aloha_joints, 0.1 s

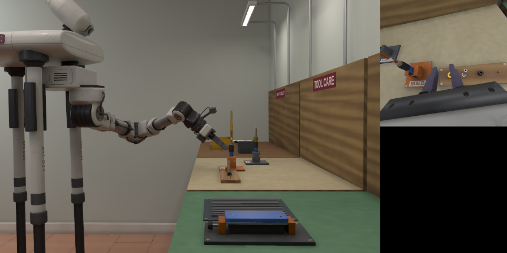R joints -82 74 82 130 139 79 -57, 757 152 113, 74 17 -65, 22 -97 0, 28. Torso joints 592. Camera 868 -1431 255, -16 99 -4, 99 16 -1
[-1.424, 1.300, 1.426, 2.266, 2.424, 1.371, -0.996, 0.25, 0.592]

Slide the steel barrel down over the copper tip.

[-1.363, 1.275, 1.481, 2.284, 2.488, 1.372, -1.032, 0.25, 0.593]
